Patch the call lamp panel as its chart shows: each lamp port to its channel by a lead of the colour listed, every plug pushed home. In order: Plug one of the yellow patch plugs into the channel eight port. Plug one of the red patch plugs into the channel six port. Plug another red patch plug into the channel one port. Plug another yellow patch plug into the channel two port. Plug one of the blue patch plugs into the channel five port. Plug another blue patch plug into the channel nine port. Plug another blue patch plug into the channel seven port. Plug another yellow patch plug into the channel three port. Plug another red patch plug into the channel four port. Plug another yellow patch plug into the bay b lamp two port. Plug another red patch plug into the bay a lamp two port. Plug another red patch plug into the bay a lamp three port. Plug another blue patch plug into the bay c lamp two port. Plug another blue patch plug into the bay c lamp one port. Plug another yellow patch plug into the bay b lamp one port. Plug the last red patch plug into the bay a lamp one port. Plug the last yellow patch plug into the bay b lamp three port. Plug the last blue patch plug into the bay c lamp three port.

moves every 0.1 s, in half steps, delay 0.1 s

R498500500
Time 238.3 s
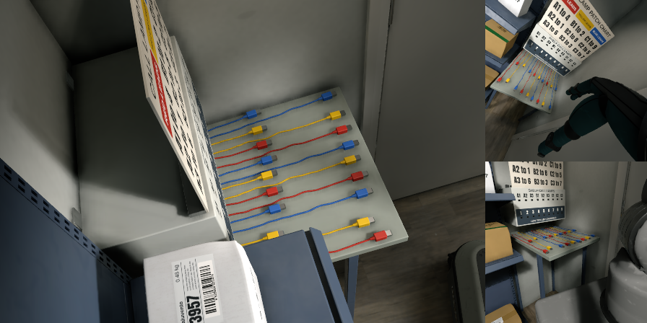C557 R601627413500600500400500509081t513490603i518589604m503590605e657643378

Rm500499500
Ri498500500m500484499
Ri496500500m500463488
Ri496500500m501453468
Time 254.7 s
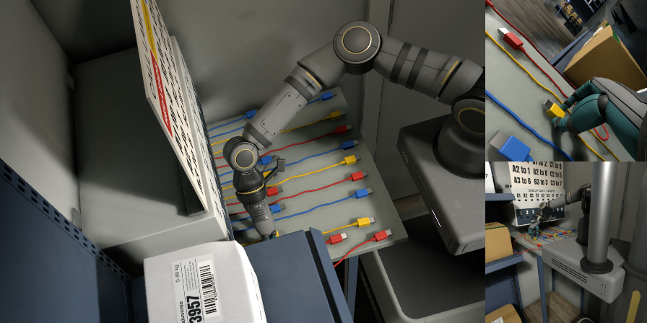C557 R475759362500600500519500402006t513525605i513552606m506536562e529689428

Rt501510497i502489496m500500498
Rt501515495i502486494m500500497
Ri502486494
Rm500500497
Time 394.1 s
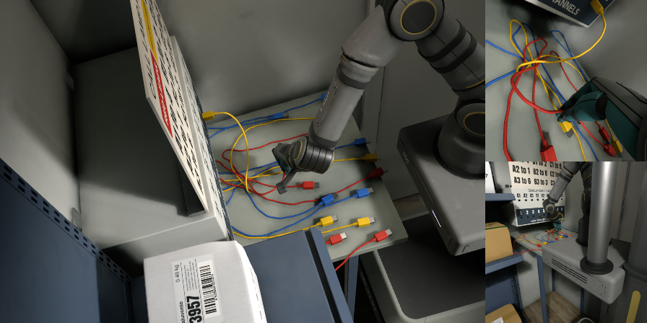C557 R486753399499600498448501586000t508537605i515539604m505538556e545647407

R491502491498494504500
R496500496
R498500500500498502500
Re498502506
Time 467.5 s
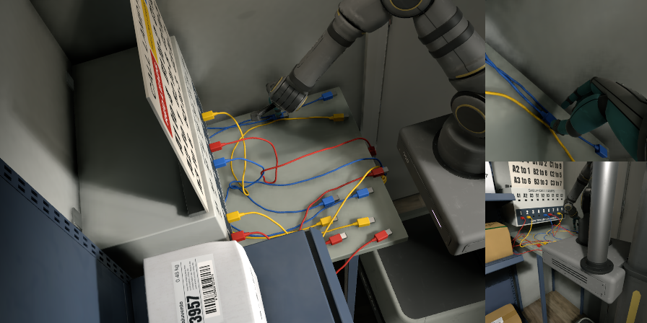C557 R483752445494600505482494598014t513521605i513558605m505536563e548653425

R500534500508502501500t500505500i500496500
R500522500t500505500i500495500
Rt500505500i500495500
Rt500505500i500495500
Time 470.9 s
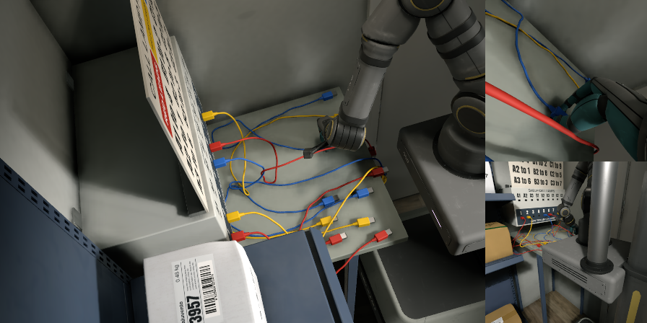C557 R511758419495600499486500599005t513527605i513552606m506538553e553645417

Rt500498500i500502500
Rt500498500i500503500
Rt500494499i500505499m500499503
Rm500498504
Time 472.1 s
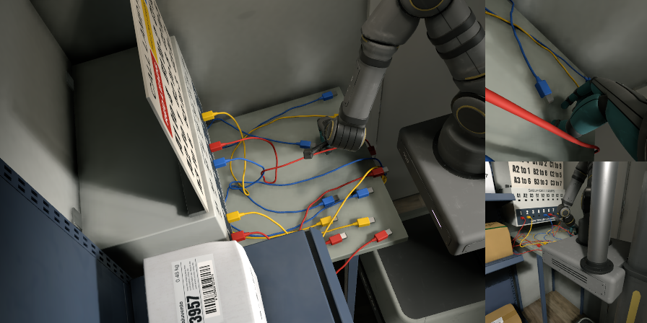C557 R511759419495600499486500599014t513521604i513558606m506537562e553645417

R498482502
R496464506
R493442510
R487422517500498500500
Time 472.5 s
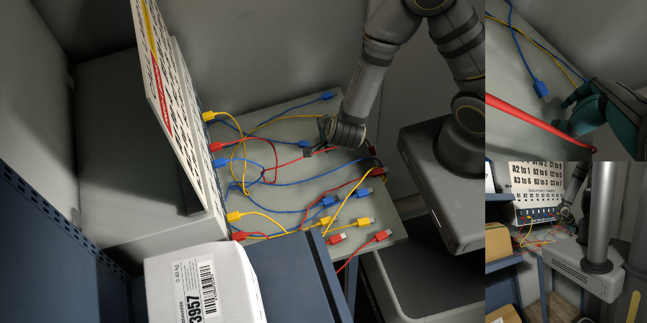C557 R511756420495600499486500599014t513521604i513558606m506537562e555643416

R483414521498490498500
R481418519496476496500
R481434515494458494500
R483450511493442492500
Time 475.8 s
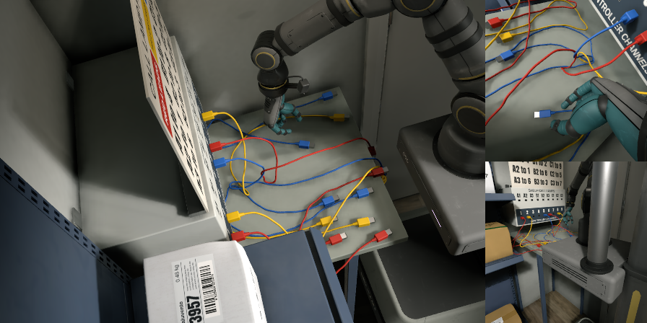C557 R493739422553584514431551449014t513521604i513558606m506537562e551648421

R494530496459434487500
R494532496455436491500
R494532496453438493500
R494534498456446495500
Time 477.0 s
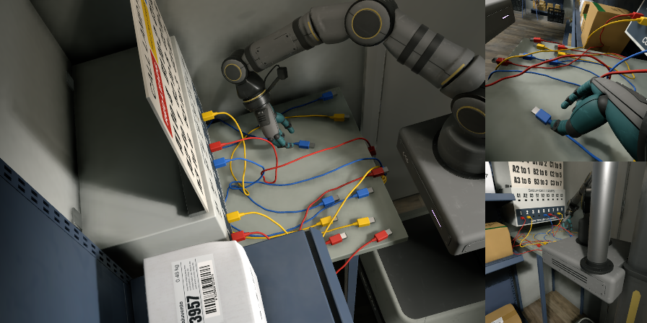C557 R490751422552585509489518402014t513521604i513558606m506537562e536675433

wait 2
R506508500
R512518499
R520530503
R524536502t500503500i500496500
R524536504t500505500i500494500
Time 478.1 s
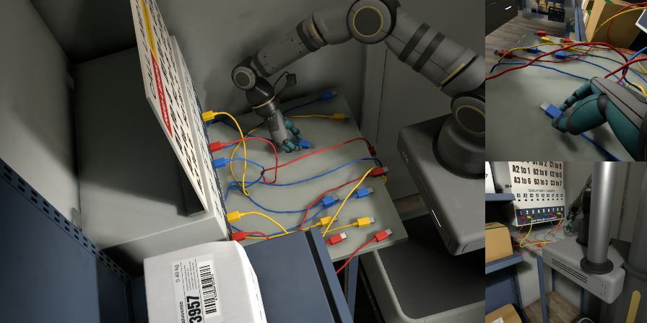C557 R495758422552585509489518402007t513525605i513552606m506537562e538676435

Rt500506498i501494498
Rt501512496i502489495m500500497
Rt501515495i502486494
Ri502487495
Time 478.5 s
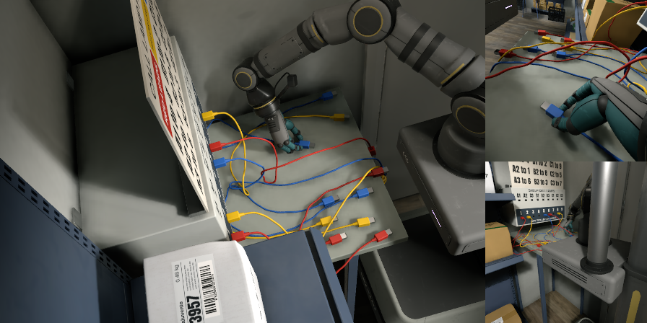C557 R495759422551585509489518402005t513525604i513550606m506537561e538676435

Rt501509497i502491497m500500497
R500498500t500506499i501495499
R500492500m500500497
R500484500500502500500m500500497
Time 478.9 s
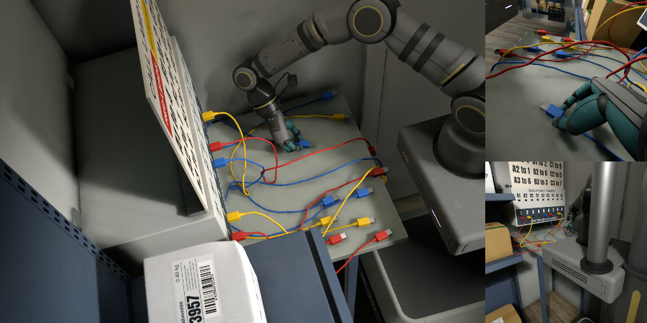C557 R495759422551585509489518402005t513526604i513550605m506537557e538676435

R500470502504506500500i501493498
R500458504510512499500
R501448508520524497500
R503444512528534496500
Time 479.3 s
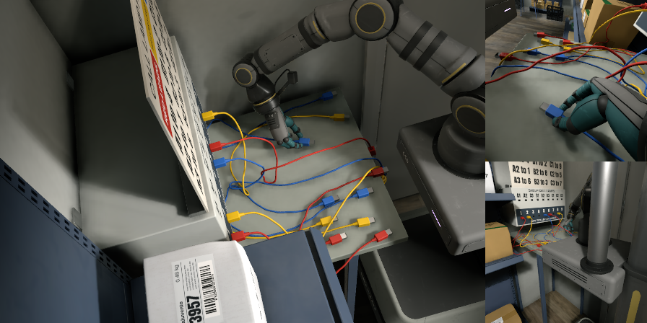C557 R495755423552585510486519403005t513526605i513551606m506537555e539673434

R503444518536548496500
R503446522542556495500t502507498i501492497
R502448524542564497500t502508498i501491497m500501499
R500448524542568499500t502510497i501490496
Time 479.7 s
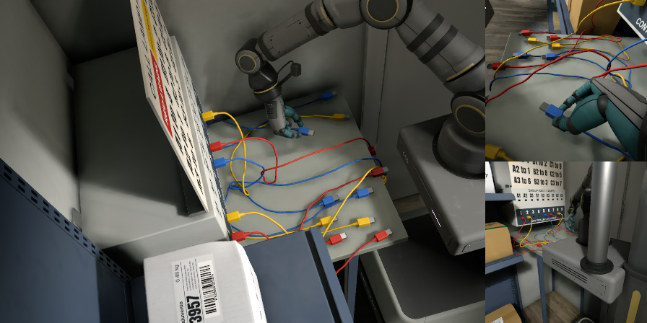C557 R496746425556582512466536413005t513526605i513551606m506537555e543663431

R496450526540570503500t501511496i501489496
R490452525538570506500t501513496i502487496m500500499
R480456525535572508500t501511496i502489496
R472458526533572510500t501506499i501492498e526462468
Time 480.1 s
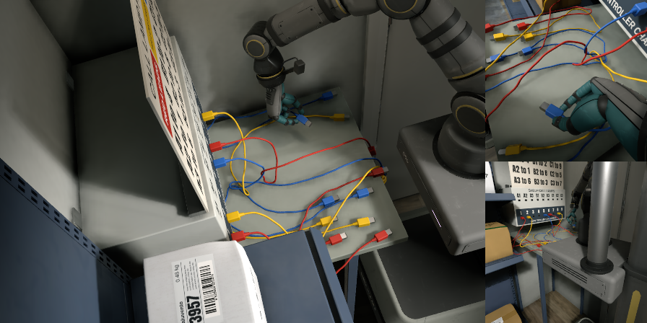C557 R496739429560580509438552441005t513527604i513550605m506538554e549652425

R466460526529574514500t501505499i501494498
R464462526527574516500m500500501
R464462526523574521500
R464462526522574523500
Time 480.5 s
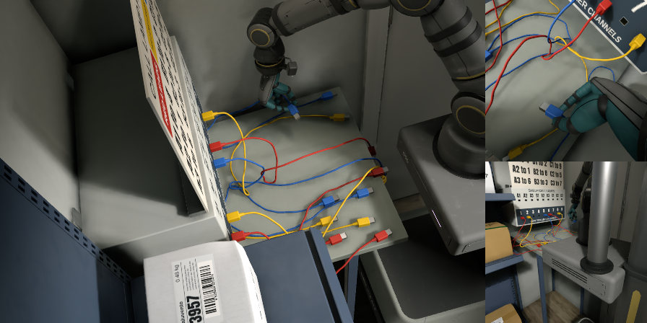C557 R491732433556583499419555479006t513526604i513551605m506538553e553646420

R464462526520574525500
R464462524516574527500t501507498i501493498
R462464525514574531500t501506498i501494498
R461466523512572533500t501507498i501493498
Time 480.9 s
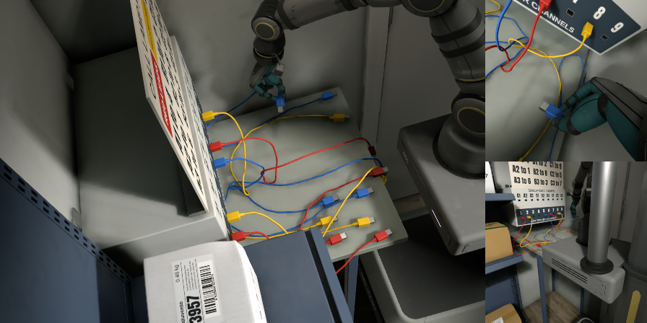C557 R485727437543590488412544519006t513526604i513551605m506538554e556642415

R461472519508570538500t501508498i501492497
R459478515507570540500t501506499i501493498
R457484511503568544500t501508498i501492497
R454490507501568544500t502509497i502491497m500500499
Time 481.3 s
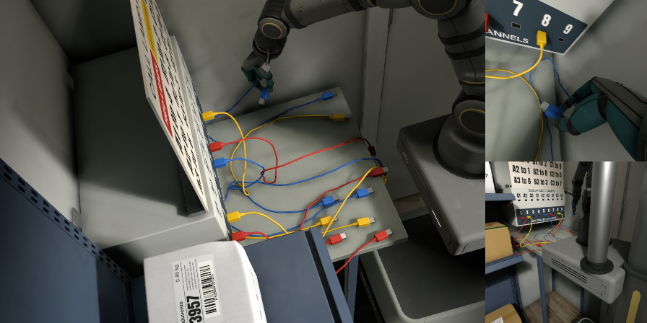C557 R478723440519596481420526554006t513526604i513550605m506538554e558639410

R452492505497566548500t502511497i502489497
R452496503495564550500t502512496i502488496
R450498501493560551500t502513496i502486495
R448500499493554549500
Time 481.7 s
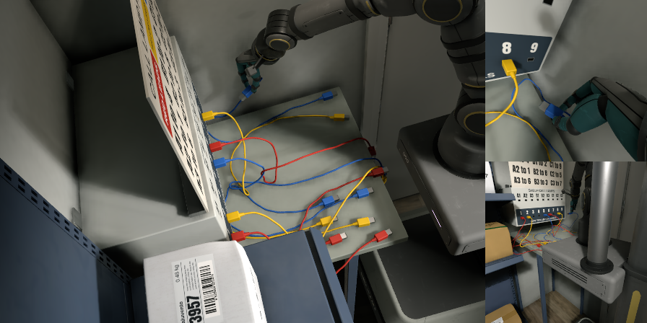C557 R470721441487597480440509580005t513527604i514550606m506538553e558638405

R444506496493544543500t501512496
R439508494494532534500
R439512490495520522500
R441514490t501510497i501489496
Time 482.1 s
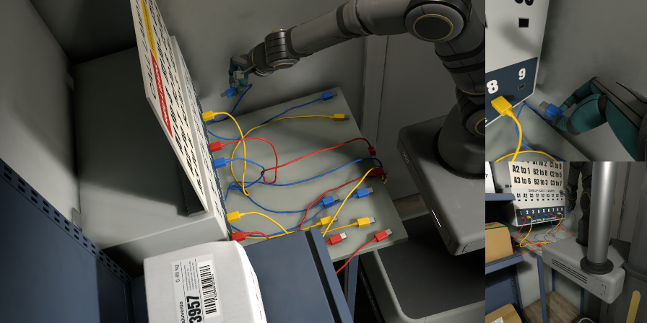C557 R461722440460590483462501592005t514527604i514550605m506538553e553640398

R451514491t501511497i501487496
R464510494t501507498i501491497
R480506495t501505499i501494498
Rm500500501
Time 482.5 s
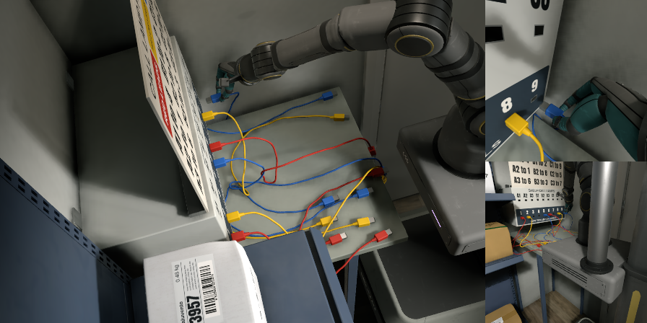C557 R452724439455588484466500594005t513527604i513550606m506538553e546644395

R496500498500500502500
R498500500
hold
hold
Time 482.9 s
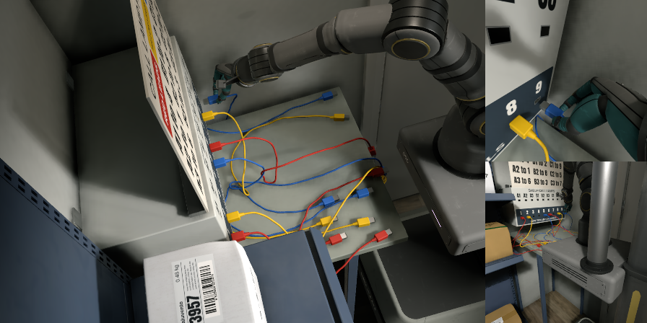C557 R451724439454588484466500594006t514526604i513551605m506538554e545645395

R496498502497504492500
R492498505493506484500
R488498503491506485500
R488498501
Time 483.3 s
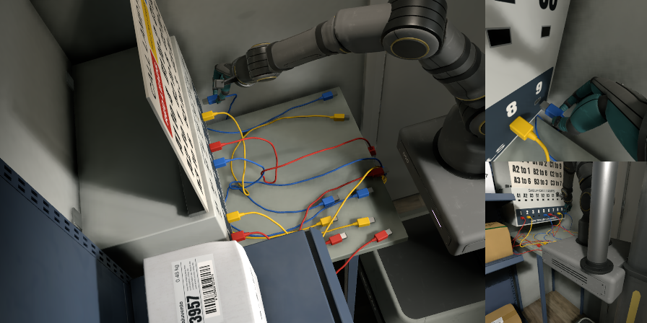C557 R451724439457589484467501594006t514526604i513551605m506538554e545645396

R488498499
R490498497e497504510
R488500497
R488500499
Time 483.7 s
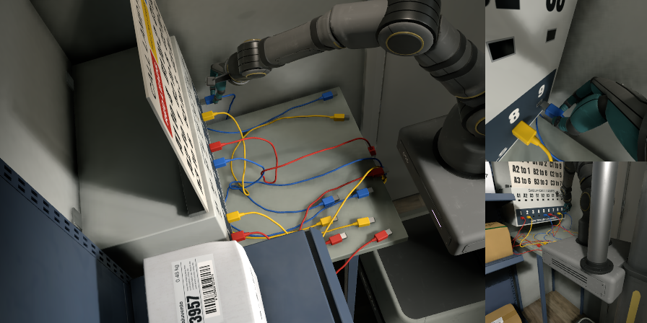C557 R449724439460590481469506595006t514526604i513551605m506538554e544646399

R488500499
R488500497t499506498m499499501
R490498497
Rt501506498i501493498
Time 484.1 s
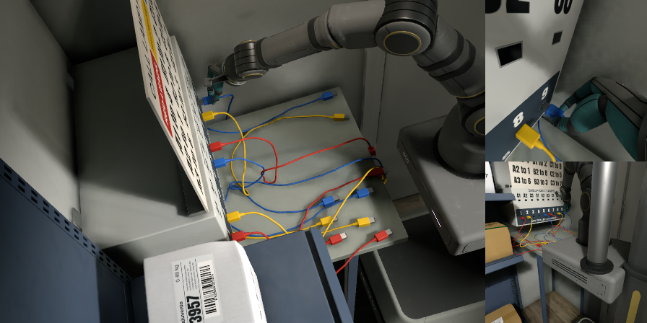C557 R447724439460590481469506595005t513526604i513550605m506538554e543647400

Rt502507498i501491497m500501499
Rt503509498i502490497
Rt503510497i502489496
Rt503511497i502488496m500500499
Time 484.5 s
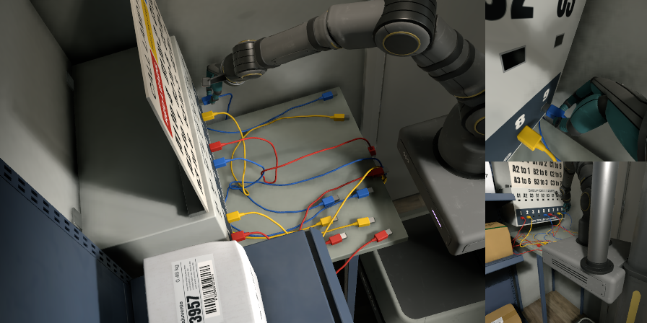C557 R447724439460590481469506595005t512526604i513550605m505538554e543647400

Rt503516495i503483493
R496500496t505528488i506472486m500500501
R494500494t506536480i508465477m500500501
R493500490i508465477m500500499
R491500489t506536480i508465477m500500499
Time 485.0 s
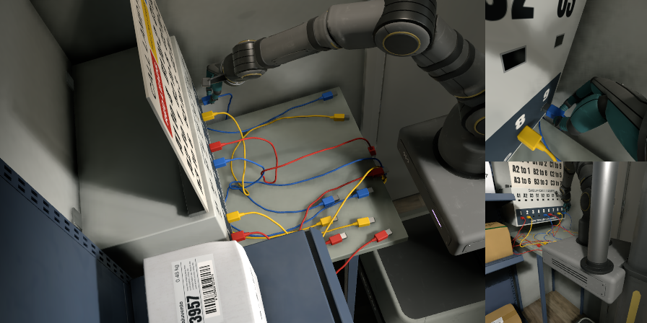C557 R447724438460590482469506595003t512528604i513550605m505538554e543647400

R487500485
R483502483i508464476
R481502483
R479502481
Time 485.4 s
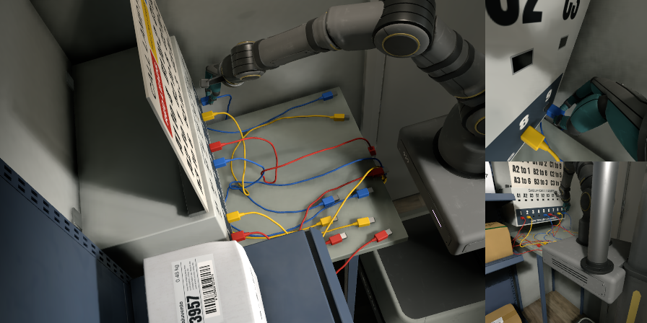C557 R446724438460590482470506595003t513528604i513550605m505538553e542648399

R477502483
R475502484
R473502484
R475502486
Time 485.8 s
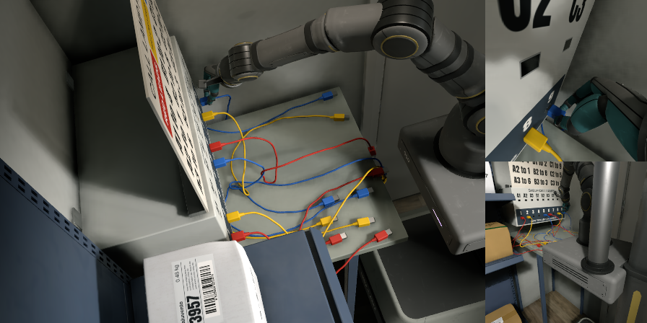C557 R445724437461590482470506595003t511528604i513550605m505538553e541649399

hold
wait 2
R485502489t505528487i506471484
R487502491t502510497i502489496
R492502495t500499500i500501500
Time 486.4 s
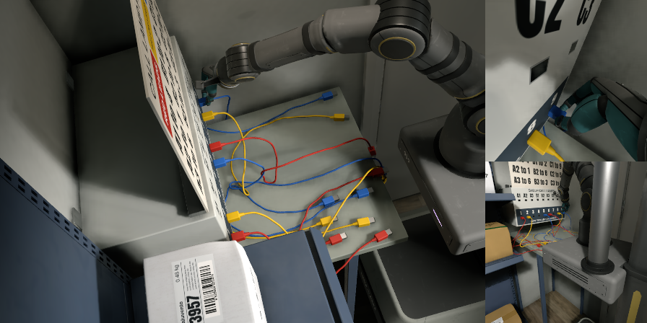C557 R444724437461590482470506595003t510528604i513550605m505538553e540649399

R498502500
R504502506t502499500
R510500507t501499500i500499500
R510498507t501496500i500502500
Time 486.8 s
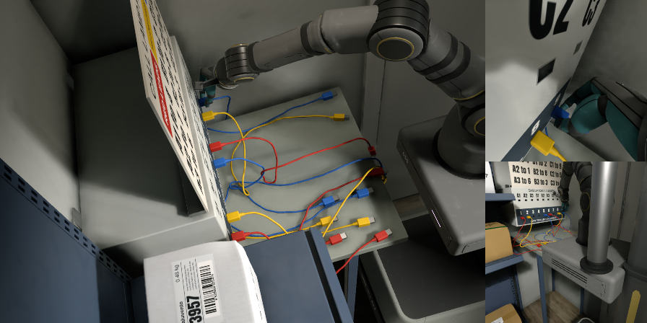C557 R443724437460590481469506595006t510526604i513553606m505538553e540649400

R510494505t501493500i500506499m500498503
R514486505t502493500m500498504
R522476507t502497501i500503500m500499506
R539464508502496498500m500500505
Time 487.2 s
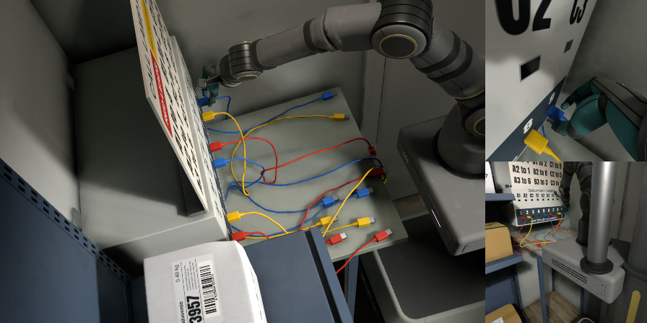C557 R445723438460590481469506595014t511520604i513557605m505536555e542648400

R553454507501492492500t501501500m500501505
R562456502503484482500t500501500
R568464496506472472500t500501500m500500502
R567480484508458461500m500500501
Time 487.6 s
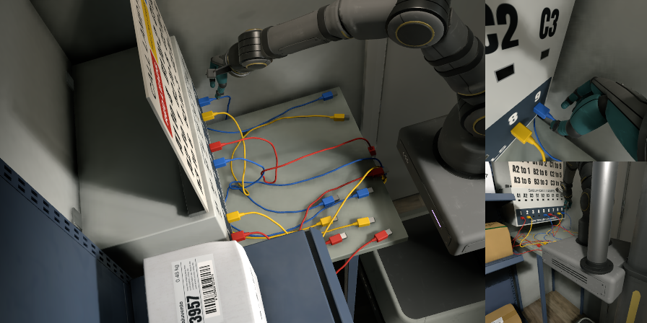C557 R452717439464591481466506594015t513520604i513558605m505536561e549643401

R563492476509448453500
R560502470507440447500
R558506466505434448500
R560508466501432448500
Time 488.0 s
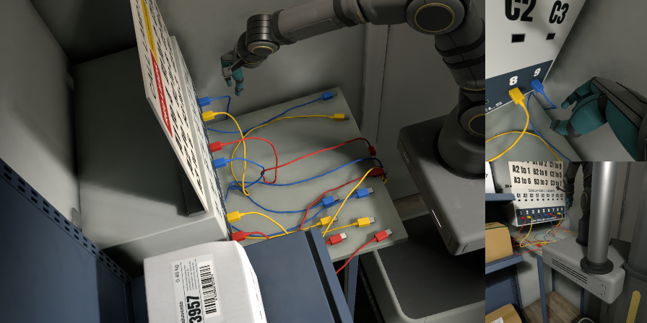C557 R463715436490597480446512583014t513521605i513558605m505536562e555640403

R560510464499430450500
R560510464497428452500
R558512462495426456500
R556514460491426458500
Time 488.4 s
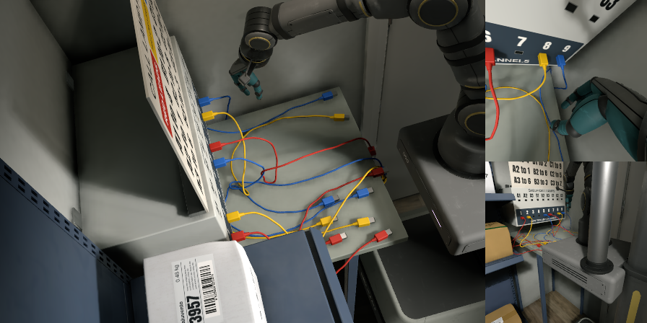C557 R474717430523596483425529559014t513521605i513558605m505536562e556640405

R551516455487424461500
R545520447485424461500
R538522439482424465500
R534524434480424467500
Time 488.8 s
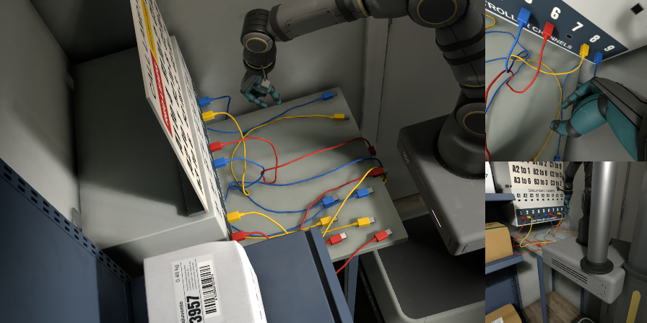C557 R483719424548587493416549524014t513521605i513558605m505536562e555640407

R532526432476424469500
R530526432474424472500
R530526430470424476500e471522520
R530526430467424478500
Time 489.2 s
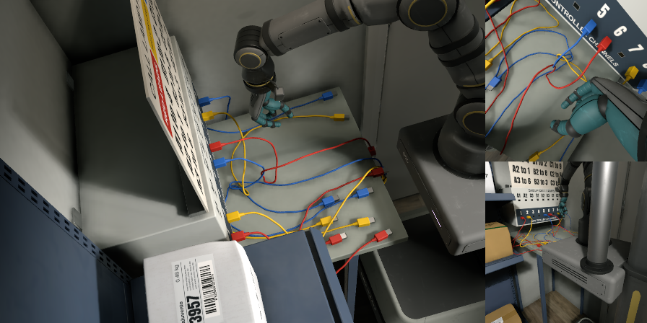C557 R489723414563578507424563484014t513521605i513558605m505536562e551643408

R532526430465426480500
R532526430461426483500
R532524430459428485500
R532524432455428487500
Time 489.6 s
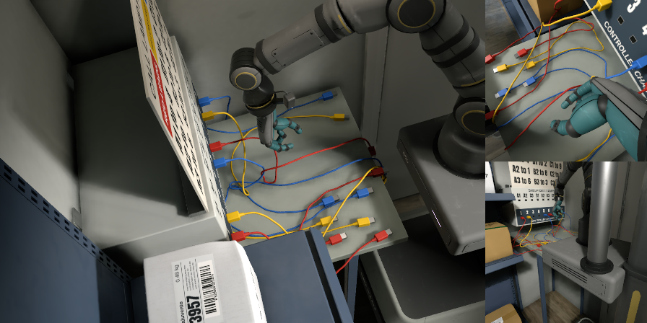C557 R494727403565573520446564445014t513521605i513558605m505536562e547646411

R534522432453430489500
R534524434449432493500
R534524434448434495500
R532528438446436496500
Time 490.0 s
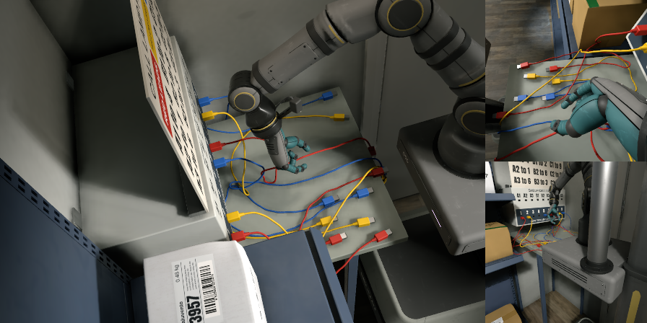C557 R499731392561575527477549416014t513521605i513558605m505536562e543650413

R526532444444438498500
R519544455444444500500
R510558465446450502500
R501568478456460503500
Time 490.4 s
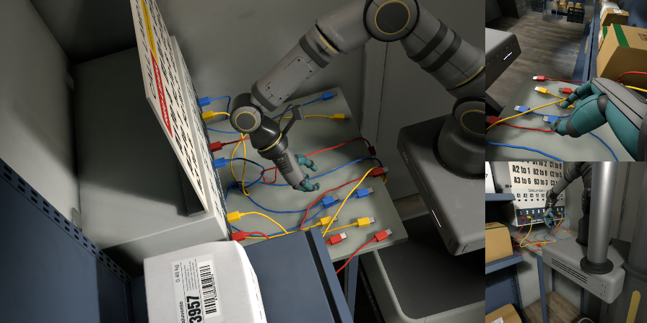C557 R503736383553582523509522403014t513521605i513558605m505536562e539656416

R493572486466472502500
R491564493480484501500
R494550496490492501500
R496530498
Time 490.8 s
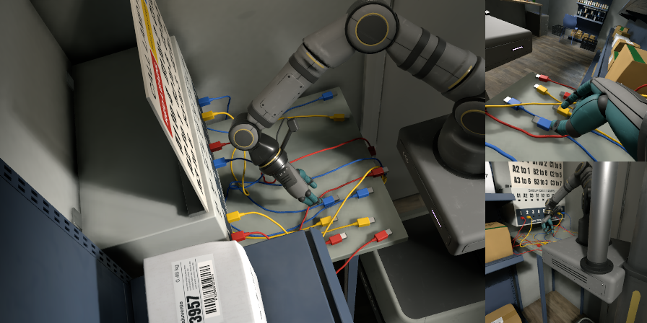C557 R502747380549586515527501404014t513521605i513558605m505536562e532667420

hold
R498506500
hold
hold
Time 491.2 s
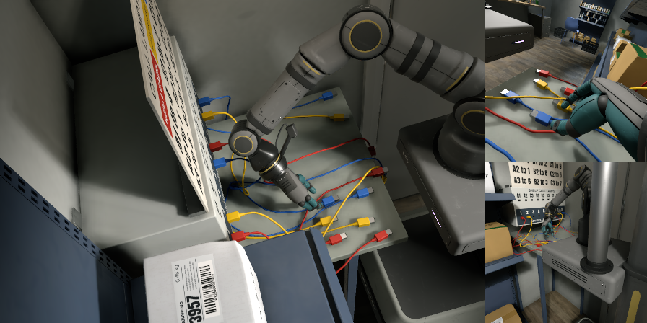C557 R502751380548586514529500404014t513521605i513558605m505536562e531669420

hold
R504508500500498500500
R510518501500496500500
R516532503
R520540505500496500500t500503500i500497500
